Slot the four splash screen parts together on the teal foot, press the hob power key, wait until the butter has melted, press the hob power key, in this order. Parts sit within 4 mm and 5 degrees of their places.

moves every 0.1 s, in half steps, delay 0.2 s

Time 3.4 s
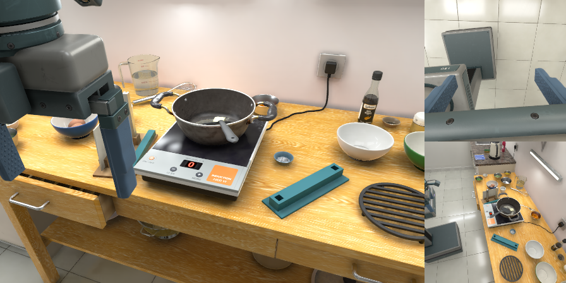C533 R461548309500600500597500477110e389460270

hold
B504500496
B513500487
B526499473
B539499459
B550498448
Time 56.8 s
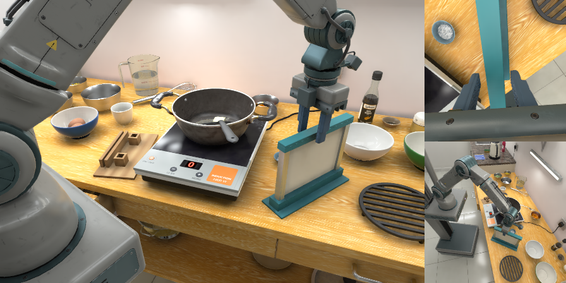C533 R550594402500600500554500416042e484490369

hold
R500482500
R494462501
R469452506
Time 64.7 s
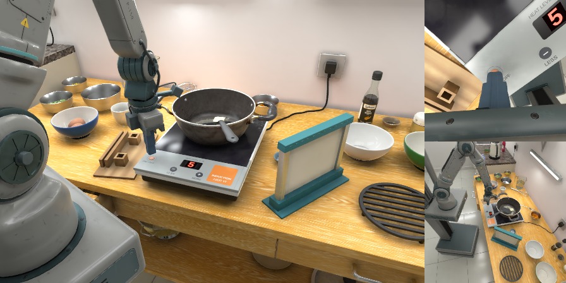C533 R454617422500600500555500416000e444479388

hold
hold
hold
hold
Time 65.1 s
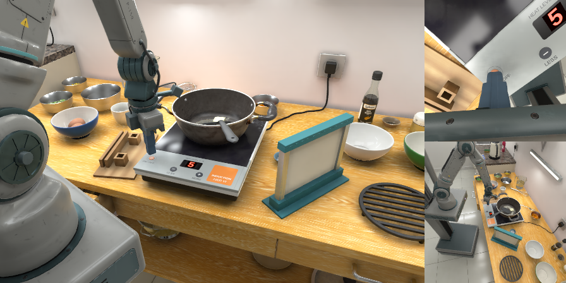C533 R454617422500600500555500416000e444479388

hold
hold
hold
hold
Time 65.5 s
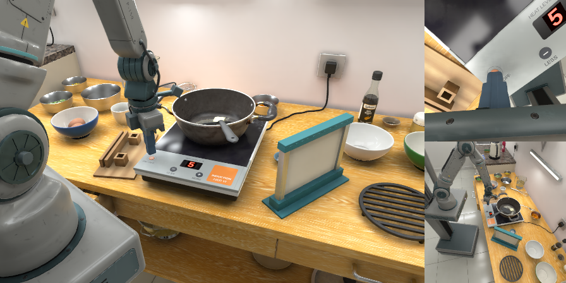C533 R454617422500600500555500416000e444479388

hold
hold
hold
hold
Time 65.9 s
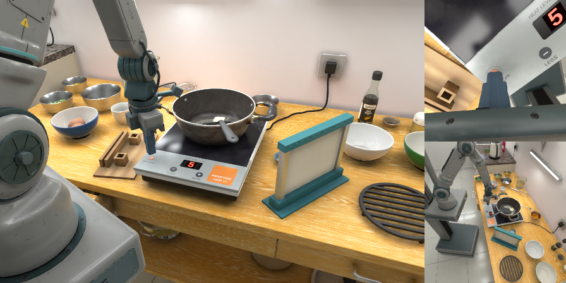C533 R454617422500600500555500416000e444479388

hold
hold
hold
hold
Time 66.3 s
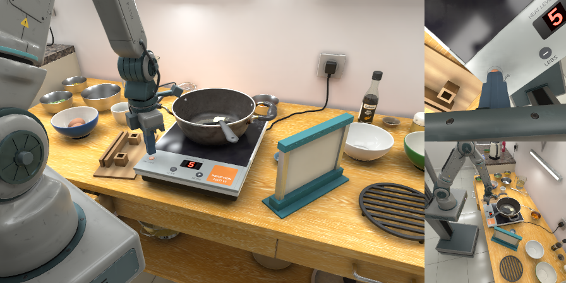C533 R454617422500600500555500416000e444479388

hold
hold
hold
hold
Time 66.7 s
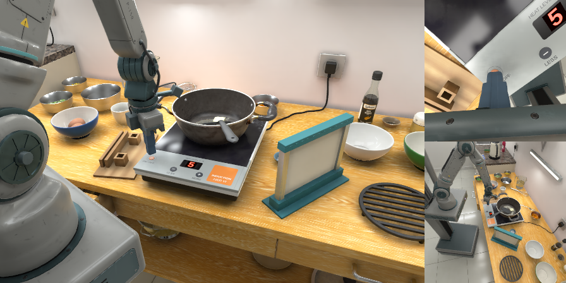C533 R454617422500600500555500416000e444479388

hold
hold
hold
hold
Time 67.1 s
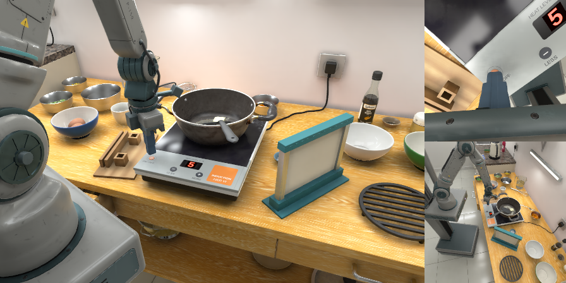C533 R454617422500600500555500416000e444479388

hold
hold
hold
hold
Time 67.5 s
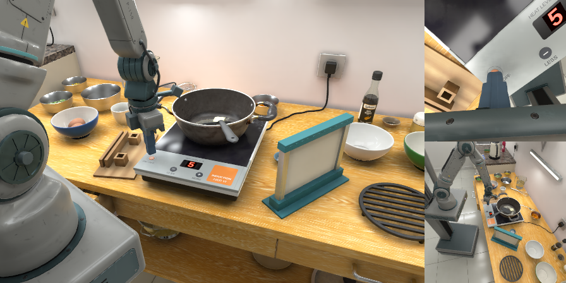C533 R454617422500600500555500416000e444479388

hold
hold
hold
hold
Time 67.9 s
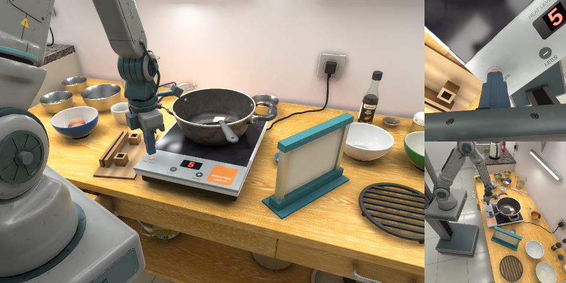C533 R454617422500600500555500416000e444479388

hold
hold
hold
hold
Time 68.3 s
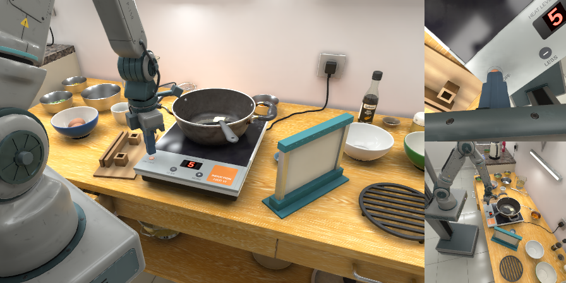C533 R454617422500600500555500416000e444479388

hold
hold
hold
hold
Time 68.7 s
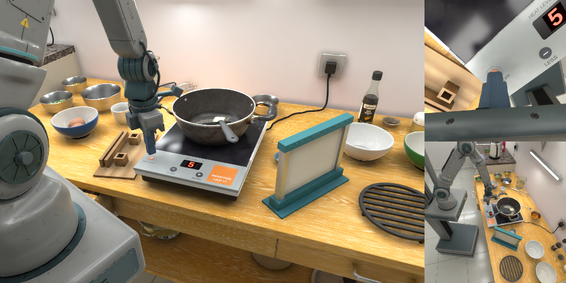C533 R454617422500600500555500416000e444479388

hold
hold
hold
hold
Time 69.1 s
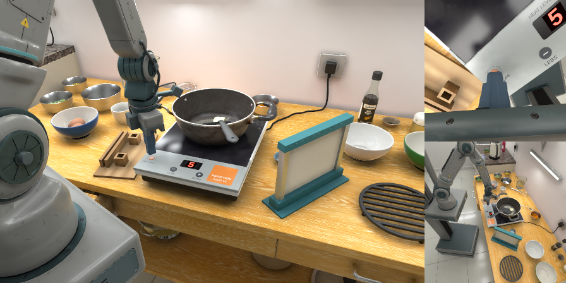C533 R454617422500600500555500416000e444479388

hold
hold
hold
hold
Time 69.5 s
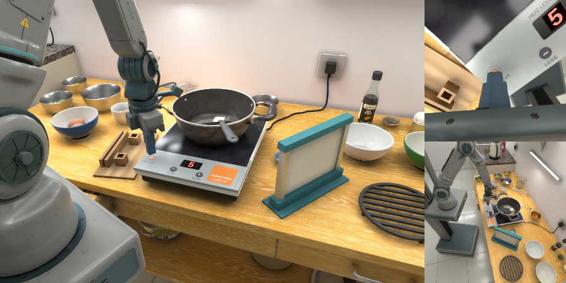C533 R454617422500600500555500416000e444479388

hold
hold
hold
hold
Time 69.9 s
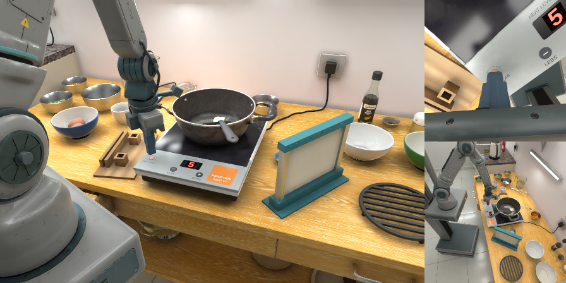C533 R454617422500600500555500416000e444479388

hold
hold
hold
hold
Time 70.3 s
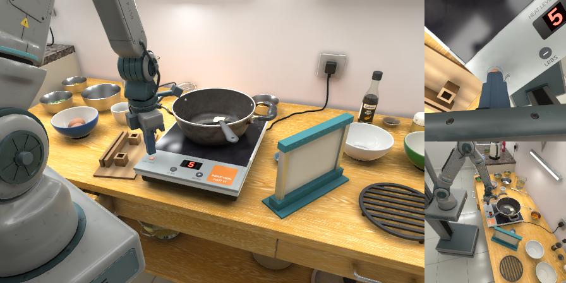C533 R454617422500600500555500416000e444479388

hold
hold
hold
hold
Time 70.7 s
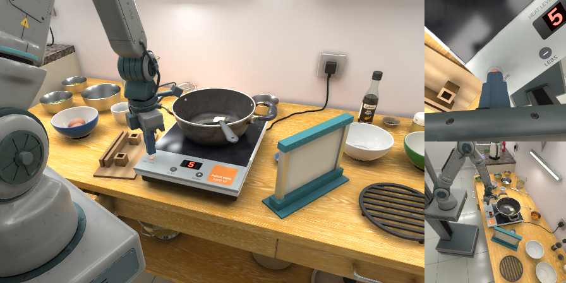C533 R454617422500600500555500416000e444479388

hold
hold
hold
hold
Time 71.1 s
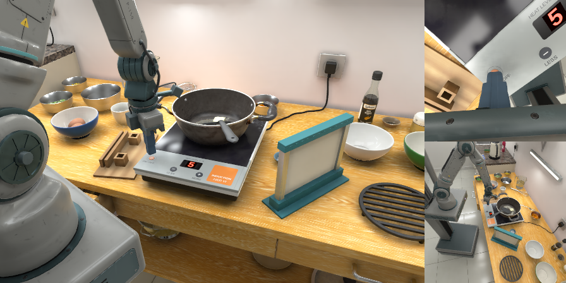C533 R454617422500600500555500416000e444479388

hold
hold
hold
hold
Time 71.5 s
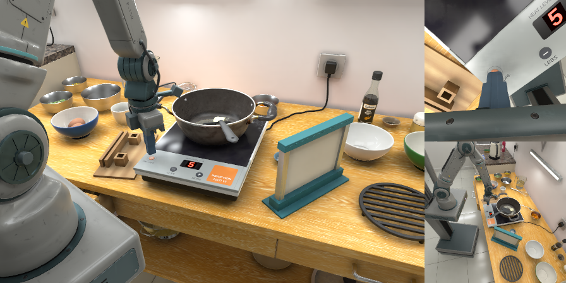C533 R454617422500600500555500416000e444479388

hold
hold
hold
hold
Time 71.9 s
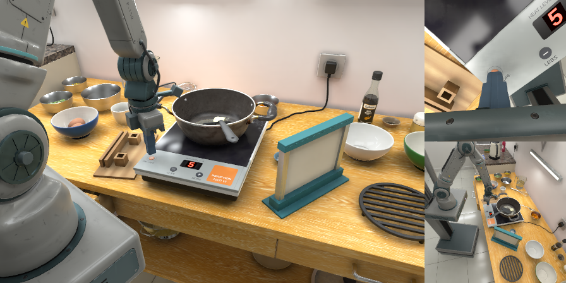C533 R454617422500600500555500416000e444479388

hold
hold
hold
hold
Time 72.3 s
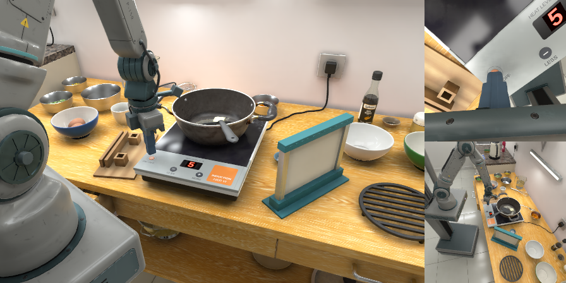C533 R454617422500600500555500416000e444479388

hold
hold
hold
hold
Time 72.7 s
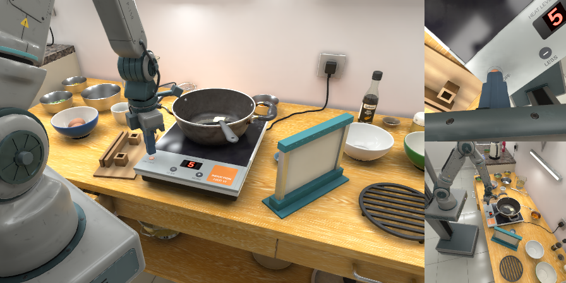C533 R454617422500600500555500416000e444479388

hold
hold
hold
hold
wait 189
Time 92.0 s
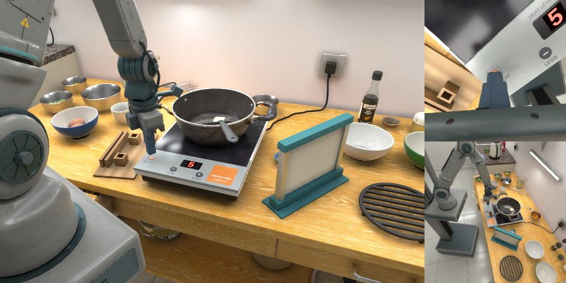C533 R454617422500600500555500416000e444479388

hold
hold
hold
hold
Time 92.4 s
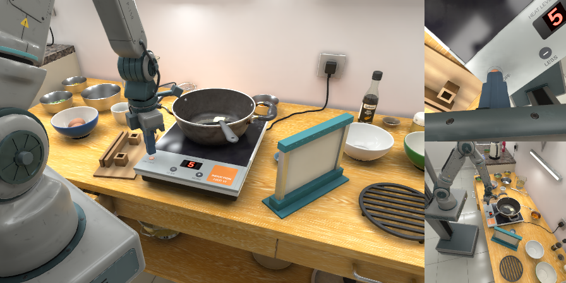C533 R454617422500600500555500416000e444479388

hold
hold
hold
hold
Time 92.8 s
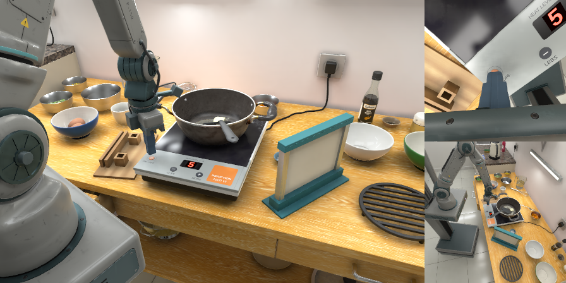C533 R454617422500600500555500416000e444479388

hold
hold
hold
hold
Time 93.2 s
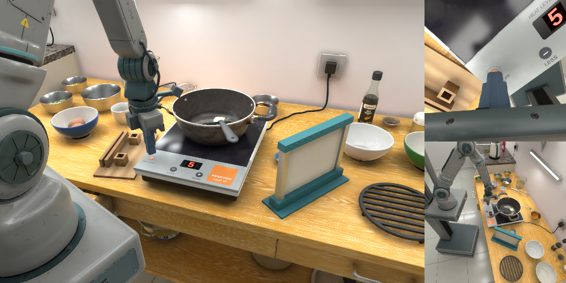C533 R454617422500600500555500416000e444479388

hold
hold
hold
hold
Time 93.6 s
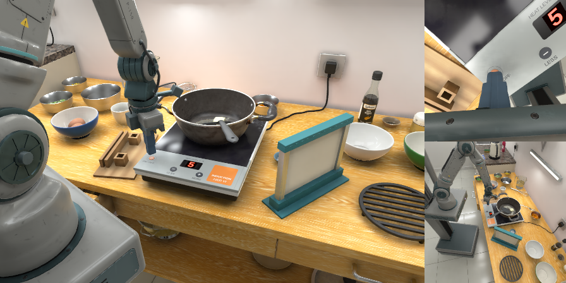C533 R454617422500600500555500416000e444479388

hold
hold
hold
hold
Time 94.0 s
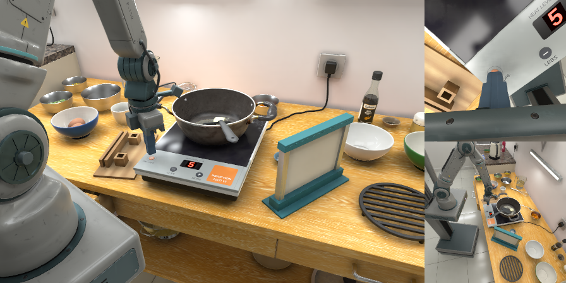C533 R454617422500600500555500416000e444479388

hold
hold
hold
hold
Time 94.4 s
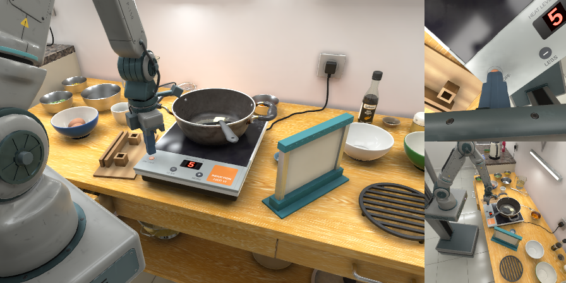C533 R454617422500600500555500416000e444479388

hold
hold
hold
hold
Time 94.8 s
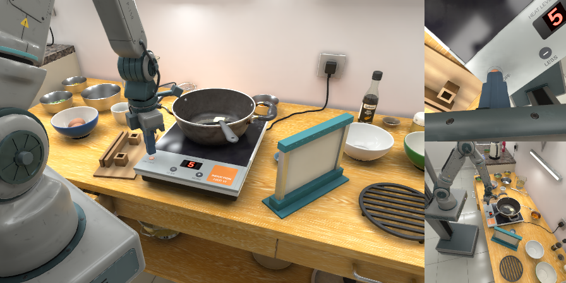C533 R454617422500600500555500416000e444479388

hold
hold
hold
hold
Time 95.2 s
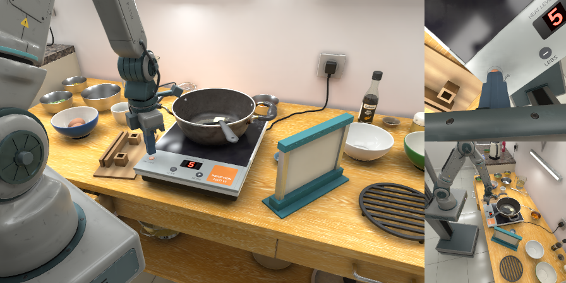C533 R454617422500600500555500416000e444479388

hold
hold
hold
hold
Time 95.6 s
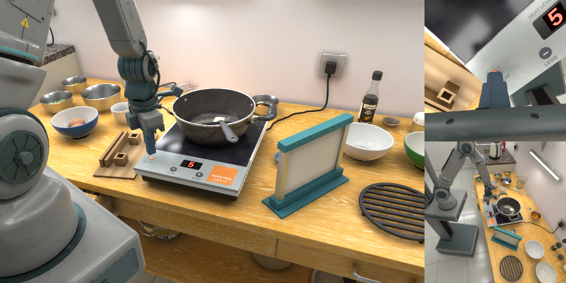C533 R454617422500600500555500416000e444479388

hold
hold
hold
hold
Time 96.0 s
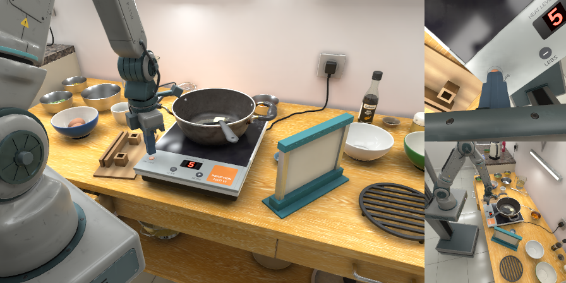C533 R454617422500600500555500416000e444479388

hold
hold
hold
hold
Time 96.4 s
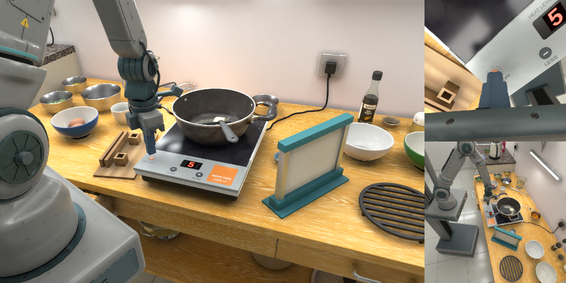C533 R454617422500600500555500416000e444479388

hold
hold
hold
hold
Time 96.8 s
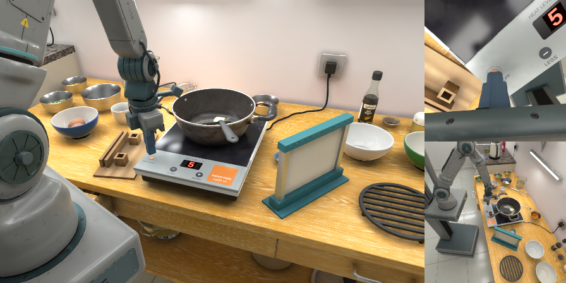C533 R454617422500600500555500416000e444479388

hold
hold
hold
hold
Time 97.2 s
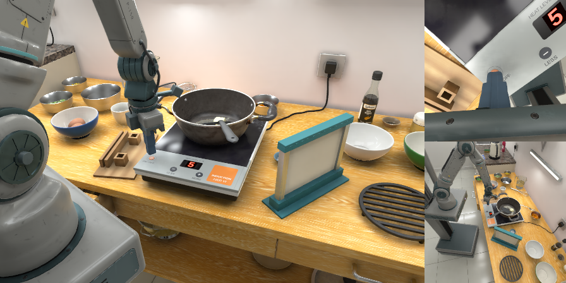C533 R454617422500600500555500416000e444479388

hold
hold
hold
hold
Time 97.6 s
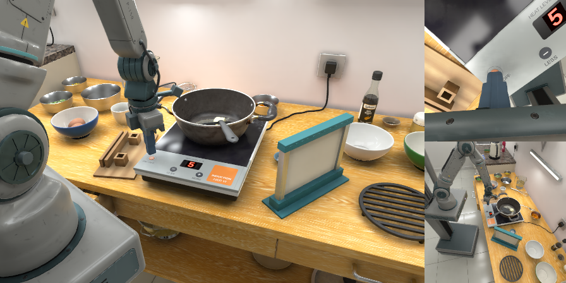C533 R454617422500600500555500416000e444479388

hold
hold
hold
hold
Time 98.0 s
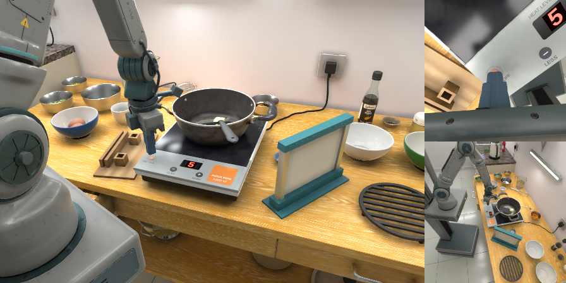C533 R454617422500600500555500416000e444479388

hold
hold
hold
hold
